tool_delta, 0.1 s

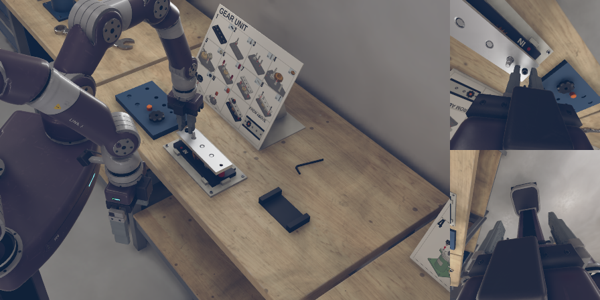R -185 920 782, 0 100 0, -25 0 -97, 94. L -112 1177 1360, 0 100 -1, -91 0 41, 22. Base. Camera 1256, 0 68 73, 100 0 0

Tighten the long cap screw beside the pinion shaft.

R500500500 L500500500500500500500 B500500500
